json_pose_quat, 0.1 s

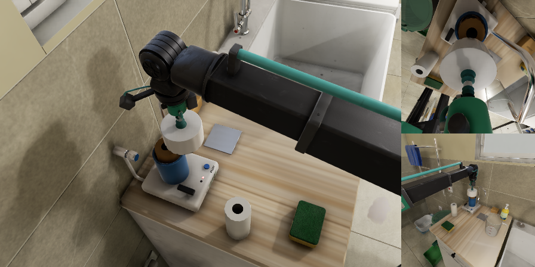R 452 -725 236, 0 0 -100, -11 -99 0, 0. Camera 581 -311 770, -23 -55 -80, -86 51 -10
{"arm": {"position": [0.452, -0.725, 0.236], "rotation": [0.001, -0.998, 0.056, -0.001], "gripper": 0.000}}

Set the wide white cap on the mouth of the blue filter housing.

{"arm": {"position": [0.482, -0.741, 0.229], "rotation": [0.001, -0.999, 0.042, 0.000]}}
